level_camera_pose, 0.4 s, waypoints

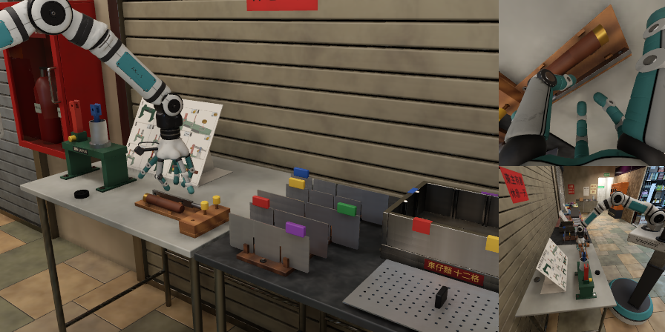R -246 539 1465, 0 100 0, 62 0 78, 41, tips 0 -29 147, 112 -36 129, 17 23 146, -17 23 147, -110 -35 132. Base. Camera 615, -1 31 95, 100 2 0
R438635616500600500562500578041t500500500i500500500m500500500r500500500l500500500 B500500500

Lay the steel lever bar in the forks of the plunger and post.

R438636616500600500563500578038t500503500m498498500r502497500l497499497 B500501500
